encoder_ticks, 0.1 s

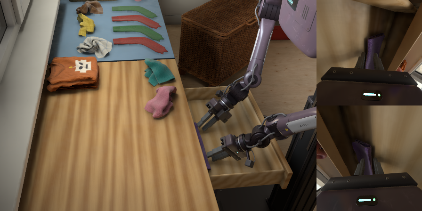R joints -14 32 -60 66 32 4 -37, 286 -203 685, 71 21 -67, -68 0 -73, 26. L joints -14 -3 -51 49 34 5 -62, 287 -32 685, 72 -21 -66, 67 1 74, 25. Torso joints 888. Base. Camera 645 842 1717, -12 -75 -65, -99 13 3
1894,2416,1361,2796,2408,2089,1623,26,1888,2010,1468,2603,2435,2109,1340,25,888,0,0,2048

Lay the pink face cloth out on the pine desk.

1875,2442,1360,2846,2410,2062,1616,26,1862,2034,1461,2661,2435,2079,1330,25,888,0,0,2048
